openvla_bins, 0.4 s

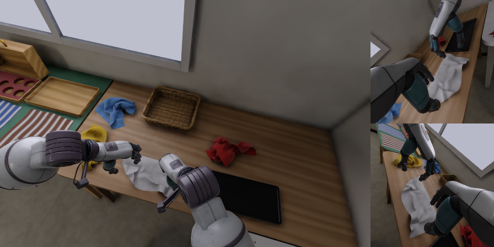R -55 204 680, -7 58 81, -44 -75 49, 59, tips 21 18 153, 30 98 155, 6 98 154. L -231 158 695, -7 57 82, -82 44 -38, 60, tips 21 -18 153, 30 -98 154, 5 -99 155. Base. Camera 777, 7 -58 -81

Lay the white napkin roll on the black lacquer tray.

128 116 143 126 143 147 159 128 126 128 128 131 128 128 131 128 146 120 141 128 113 107 160 128 131 128 128 126 128 128 125 128 128 128 128
